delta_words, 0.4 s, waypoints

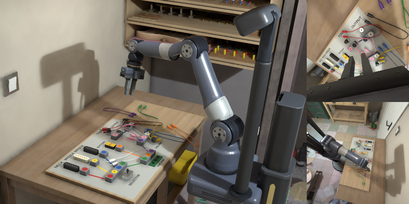R -77 815 1819, -15 96 -23, 79 25 56, 20. Base. Camera 1035, 2 43 90, 100 -5 0

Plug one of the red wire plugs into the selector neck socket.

R left 20 down 30 tipnear 10 cw 25 tipleft 4 B500500500
